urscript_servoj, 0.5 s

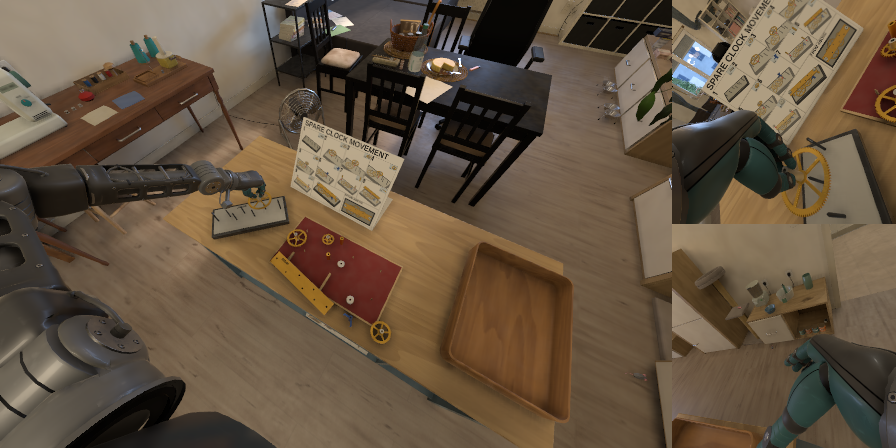R joints -56 10 68 144 54 -58 86, 254 -553 293, 78 25 -57, 9 -95 -29, 96, tips 15 -12 123, 21 106 124, 4 106 125, -13 107 122. L joints 4 95 -39 97 77 -14 -3, 469 586 135, 10 23 -97, -96 27 -4, 3, tips 15 -36 124, 24 -53 125, 6 -53 125, -10 -43 56. Torso joints 418. Base. Head 36 59. Camera 215 40 787, 42 31 -85, 59 -81 0
servoj([-0.9743, 0.1826, 1.1919, 2.5097, 0.9490, -1.0109, 1.5066]) # right
rq_move(0) # right
set_thumb([0.015, -0.012, 0.123]) # right
set_index([0.021, 0.106, 0.124]) # right
set_middle([0.004, 0.106, 0.125]) # right
set_ring([-0.013, 0.107, 0.122]) # right
servoj([0.0686, 1.6665, -0.6756, 1.6882, 1.3376, -0.2503, -0.0483]) # left
rq_move(248) # left
set_thumb([0.015, -0.036, 0.124]) # left
set_index([0.024, -0.053, 0.125]) # left
set_middle([0.006, -0.053, 0.125]) # left
set_ring([-0.010, -0.043, 0.056]) # left
set_torso([0.418])
set_base([0.000, 0.000, 0.0000])
set_head([0.6289, 1.0241])

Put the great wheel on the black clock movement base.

servoj([0.0684, 1.6471, -0.6809, 1.6665, 1.2890, -0.2503, 0.0012]) # left
rq_move(254) # left
set_thumb([0.016, -0.045, 0.121]) # left
set_index([0.022, -0.047, 0.123]) # left
set_middle([0.006, -0.048, 0.123]) # left
set_head([0.6276, 1.0241])
